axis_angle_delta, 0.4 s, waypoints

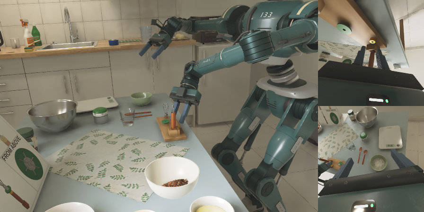R 506 -280 248, 77 16 -61, 20 -98 0, 110. L 528 86 56, 55 35 -76, -53 85 0, 32. Base. Camera 917 936 450, -33 -88 -34, -93 37 -5

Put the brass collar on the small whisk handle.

right position: 0.0 0.0 0.0; rotation: 0.02 -0.24 -0.97 0.6
left position: -0.1 0.0 -2.0
base: 0.0 0.0 0.0
